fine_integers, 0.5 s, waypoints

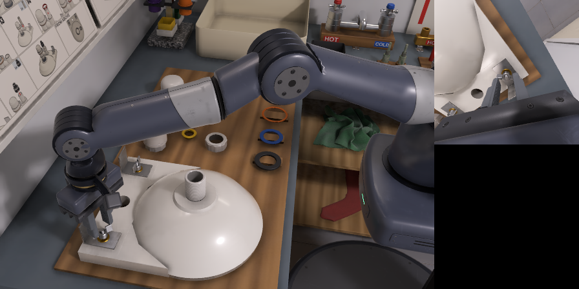R 678 278 844, 0 0 -100, 35 94 0, 28. Base. Camera 364 744 1494, 14 -75 -65, -98 -21 2
67781,27768,84429,5565,30918,-31,2800,0,0,0

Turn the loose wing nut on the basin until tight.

67736,27745,83713,953,31425,-70,1300,-1,-8,1
